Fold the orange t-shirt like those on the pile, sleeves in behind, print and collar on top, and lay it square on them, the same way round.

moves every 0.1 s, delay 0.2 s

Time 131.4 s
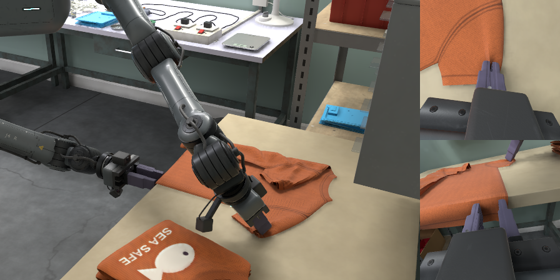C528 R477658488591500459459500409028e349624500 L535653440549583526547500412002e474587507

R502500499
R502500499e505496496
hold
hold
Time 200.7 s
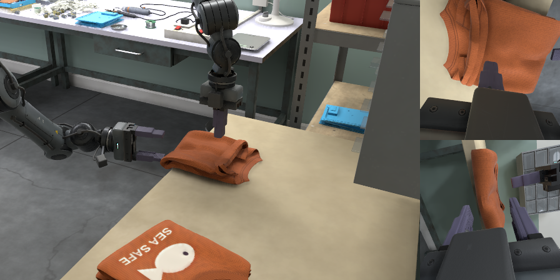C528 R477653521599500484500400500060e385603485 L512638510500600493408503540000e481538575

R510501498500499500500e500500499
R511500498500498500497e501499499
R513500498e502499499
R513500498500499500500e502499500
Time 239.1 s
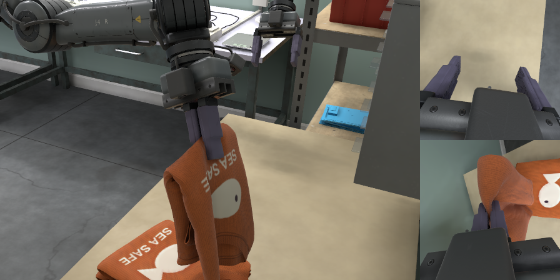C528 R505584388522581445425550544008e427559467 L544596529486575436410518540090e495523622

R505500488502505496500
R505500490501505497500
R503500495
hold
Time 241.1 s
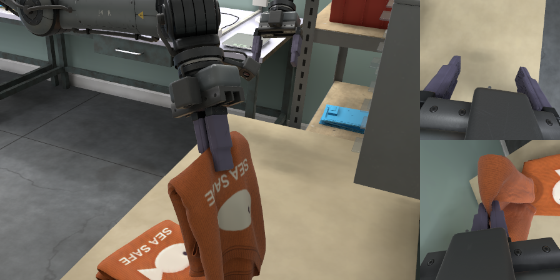C528 R508584383521581445432553551008e430551466 L544596529486575436410517540090e495523622

hold
hold
hold
hold
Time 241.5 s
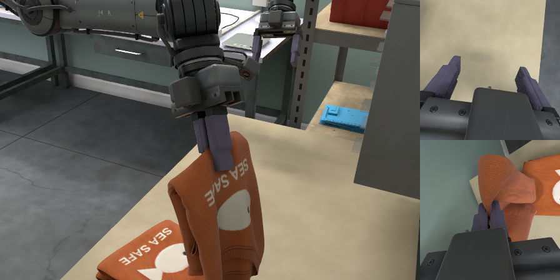C528 R508584383521581445432553551008e430551466 L544596529486575436410517540090e495523622

hold
hold
hold
hold
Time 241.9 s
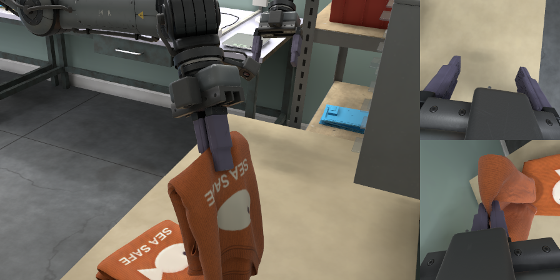C528 R508584383521581445432553551008e430551466 L544596529486575436410517540090e495523622

R503501499500500499500
R505503497499500498500
R506505496499500498500
R505506497499500498500
R505505497498500497500
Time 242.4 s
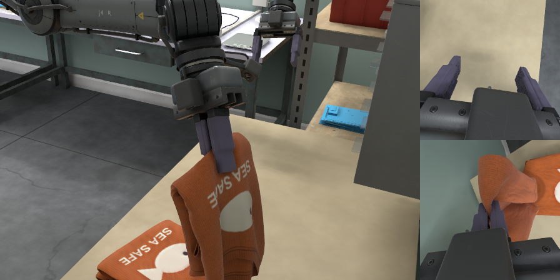C528 R509585382522580444433554551008e431551466 L544596529486575436410518540090e495523622

R504507496
R503507497499500498500
R503506497498500497500
R501509499498501498500
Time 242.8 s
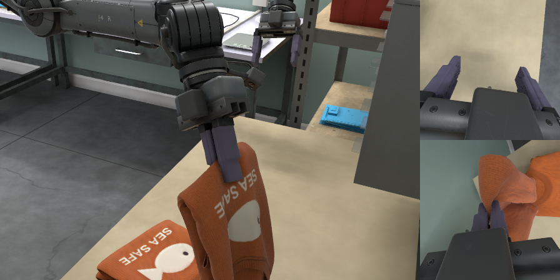C528 R511588381525578443435557549008e430551466 L544596529486575436410517540090e495523622

R500509500498501498500
R500510500498500498500
R500510500499500498500
R500510500499500497500
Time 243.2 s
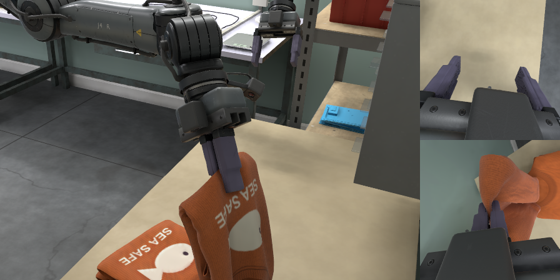C528 R512592380527575440437561548008e429555468 L544596529486575436410517540090e495523622

R499510501498500497500
R497510503498500498500
R496509504499500498500
R494509504499500498500
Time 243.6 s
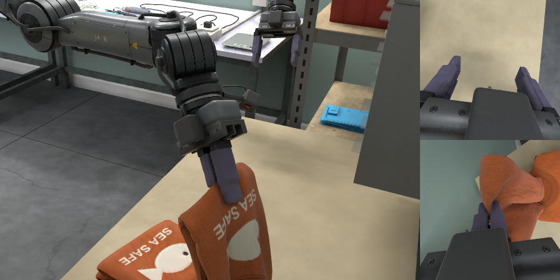C528 R511596380530573439439564546008e427561469 L544596529486575436410517540090e495523622

R492509505498500498500
R491510506498500498500
R492511507498500498500
R491511507498500497500
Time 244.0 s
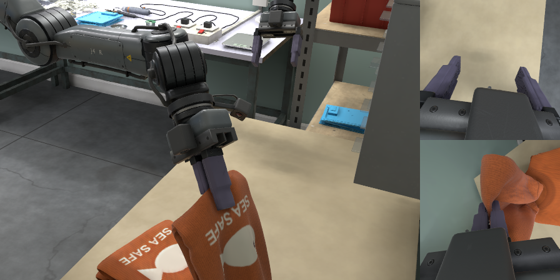C528 R509600382532571437441567545008e425568472 L544596529486575436410517540090e495523622

R490511508498500497500
R489511508497501497500
R490510508497501496500
R490510508498500496500
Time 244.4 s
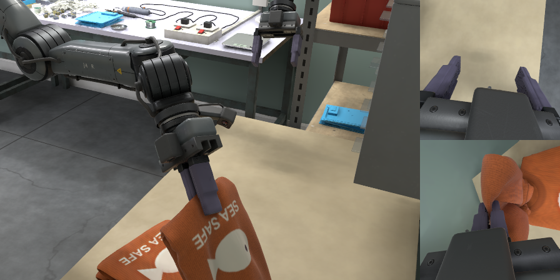C528 R505605385535568436443570543008e420577477 L544596529486575436410517540090e495523622

R490510507498500497500
R491510506497500497500
R492509507497500497500
R492509507498500497500
